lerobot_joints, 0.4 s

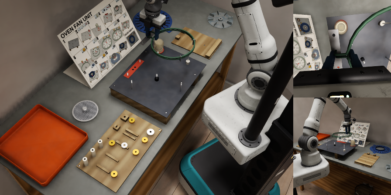R joints -25 25 100 0 55 90, 541 221 207, 1 0 -100, -90 -43 0, 39. Torso joints 493. Base. Camera -401 826 1170, 52 -32 -79, -52 -85 0
{"j1.pos": -24.8, "j2.pos": 24.9, "j3.pos": 99.9, "j4.pos": -0.4, "j5.pos": 55.0, "j6.pos": 89.8, "grip.pos": 35, "t1.pos": 492.8, "forward.pos": 0.0, "left.pos": 0.0, "turn_left.pos": 0.0}

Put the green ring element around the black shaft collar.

{"j1.pos": -34.2, "j2.pos": 30.3, "j3.pos": 99.3, "j4.pos": -0.1, "j5.pos": 50.6, "j6.pos": 98.8, "grip.pos": 25, "t1.pos": 492.9, "forward.pos": -0.1, "left.pos": 0.0, "turn_left.pos": 0.0}
